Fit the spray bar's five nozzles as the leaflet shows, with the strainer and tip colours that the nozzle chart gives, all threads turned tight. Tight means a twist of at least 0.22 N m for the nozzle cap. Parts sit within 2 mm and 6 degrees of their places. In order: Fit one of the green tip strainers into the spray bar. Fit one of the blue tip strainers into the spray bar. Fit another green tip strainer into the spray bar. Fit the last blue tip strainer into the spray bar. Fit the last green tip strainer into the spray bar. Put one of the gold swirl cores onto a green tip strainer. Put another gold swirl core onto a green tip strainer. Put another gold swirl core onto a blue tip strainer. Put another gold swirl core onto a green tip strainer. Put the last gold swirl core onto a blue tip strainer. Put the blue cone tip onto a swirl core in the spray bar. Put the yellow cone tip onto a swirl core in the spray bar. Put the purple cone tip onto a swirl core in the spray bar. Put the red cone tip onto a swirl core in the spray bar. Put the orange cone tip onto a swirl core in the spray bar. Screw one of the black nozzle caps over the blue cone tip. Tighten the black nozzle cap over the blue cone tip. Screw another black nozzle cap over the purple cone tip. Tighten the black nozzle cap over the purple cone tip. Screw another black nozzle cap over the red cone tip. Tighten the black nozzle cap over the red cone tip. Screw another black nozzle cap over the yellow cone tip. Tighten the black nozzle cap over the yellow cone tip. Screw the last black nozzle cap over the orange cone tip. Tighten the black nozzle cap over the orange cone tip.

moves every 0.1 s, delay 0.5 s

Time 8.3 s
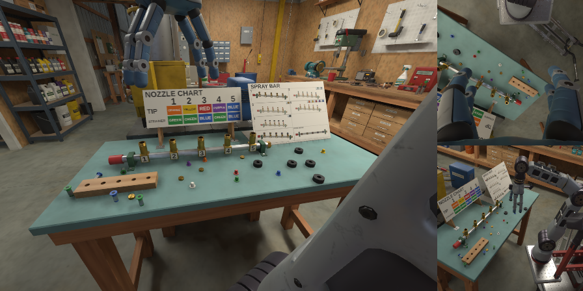C528 R484506333500600501432500426126t518426647i518574647m482574647r482426647e534476258 E453528

hold
hold
hold
hold
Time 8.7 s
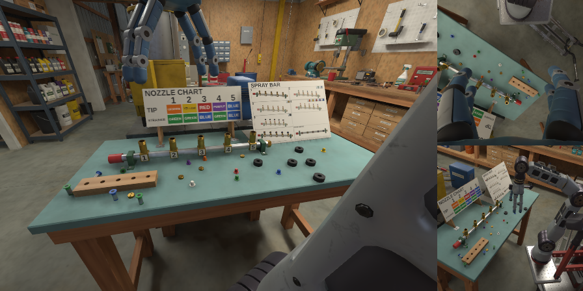C528 R484504333500600501432500426126t518426647i518574647m482574647r482426647e534476259 E453527

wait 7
R496508501t500502500i500498500m500498500r500502500
R491518502t500506500i500494500m500494500r500506500
R484530503501501501500t500509500i500491500m500491500r500509500
R480538505t500510500i500490500m500490500r500510500
R477544505501502501500t500510500i500490500m500490500r500510500
R476546506501502501500t500507500i500489500m500489500r500511500
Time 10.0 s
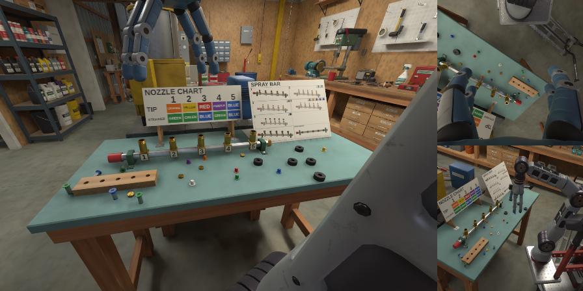C528 R484504333500600501432500426126t518426647i518574647m482574647r482426647e533475259 E453527

R476546505501502502500t500506500i500489500m500489500r500511500
R476546506501501502500t500505500i500489500m500489500r500511500
R477546505501501502500t500506500i500489500m500489500r500511500
R476546505501502502500t500507500i500489496m500489496r500511496
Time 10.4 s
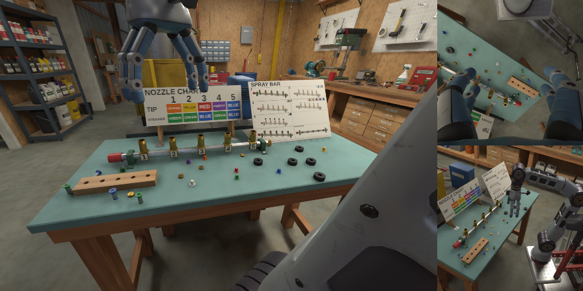C528 R478514334499600501432501427113t518435647i518565647m482565647r482435647e534475260 E453527

R476546505501502502500t500508499i500489491m500489491r500511491
R476546506502502501500t500508499i500489487m500489487r500511487
R476546506502501501500t500509495i500490487m500490487r500510487
R476546505501501502500t500509492i500496493m500496493r500504493
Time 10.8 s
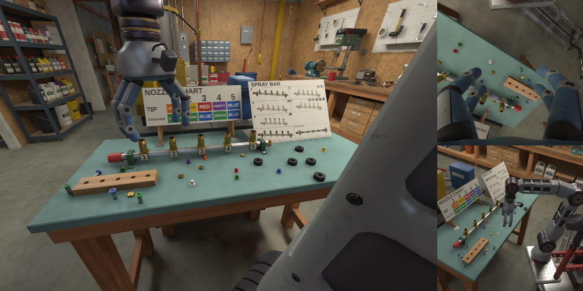C528 R469533336498600502430500429092t518444647i518552647m482552647r482448647e533475264 E453527

R477545505501502502500t500509489i500496496m500496496r500504496
R478543505t500509488i500497498m500497498r500503498
R481536505501501501500t500509492i500501500m500501500r500499500
R485529504501501502500t500506500i500492497m500492497r500508497
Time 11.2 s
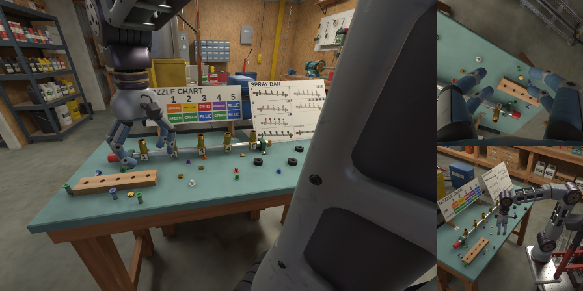C528 R458554339497600504428501431065t518454646i518535637m482535637r482465637e526474272 E453527

R490519502t500497503i500498500m500498500r500502500
R494512501t500498499
Rt500502497i500502501m500502501r500498501
R499502501t500507496i500492497m500492497r500508497
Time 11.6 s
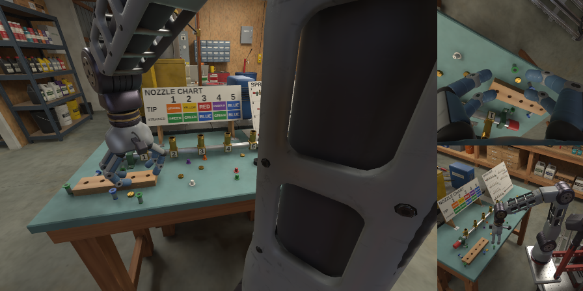C528 R448572341495600505427500432047t518467633i518530631m482530631r482470631e516474280 E453527

Rt500500499i500501500m500501500r500499500
Rt500501499i500501500m500501500r500499500
Rt500499500i500505502m500505502r500495502
hold
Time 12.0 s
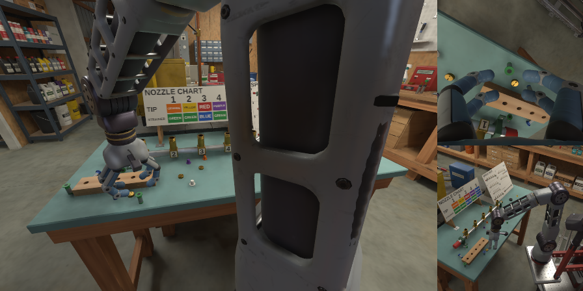C528 R444579342494600506426500432044t518467634i518527630m482527630r482473630e513474283 E453527

hold
R500504501t500505500i500496500m500496500r500504500
R499509502t500508500i500492500m500492500r500508500
R499511502t500511500i500489500m500489500r500511500
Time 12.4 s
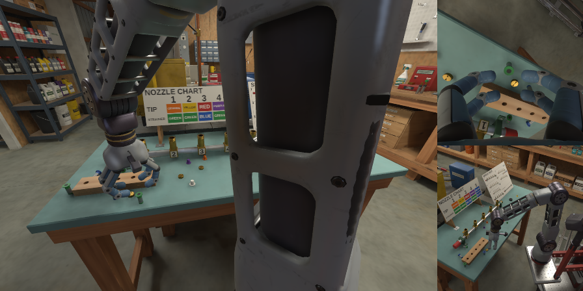C528 R444579342494600506426500432040t518471631i518527630m482527630r482473630e513474283 E453527

R499510501t500510500i500488500m500488500r500512500
R500507500i500493500m500493500r500507500
R500505500t500505500i500495500m500495500r500505500
Rt500495500i500497499m500497499r500503499
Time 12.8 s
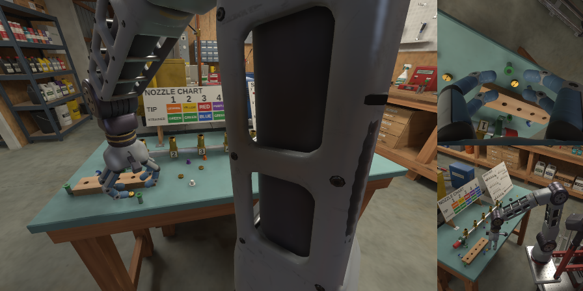C528 R444581342494600506426500432034t518475631i518525631m482525631r482475631e512474284 E453527

Rt500496498i500494497m500495497r500505497
Rt500497498m500495497r500505497
Rt500503499i500493498m500494498r500506498
Ri500496499
